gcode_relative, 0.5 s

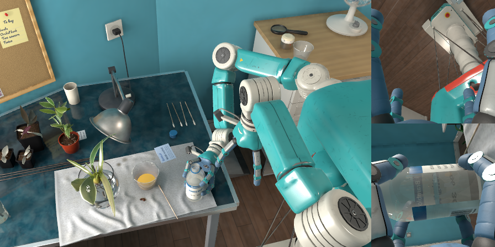R 442 -188 83, 70 70 -12, -57 45 -69, 75, tips 0 -45 123, 45 0 123, 0 43 123, -41 0 123. L 351 -51 360, 0 0 -100, 0 -100 0, 126, tips 0 73 123, 73 0 123, 0 -73 123, -73 0 123. Camera 634 452 1052, -17 -68 -72, -97 23 1

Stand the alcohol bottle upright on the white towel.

T1 G91 G1 X0.4 Y-0.5 Z-10.4 A0.0 B0.0 C0.0 S60.1
T1 M100 (index) 0.9 0.0 1.0
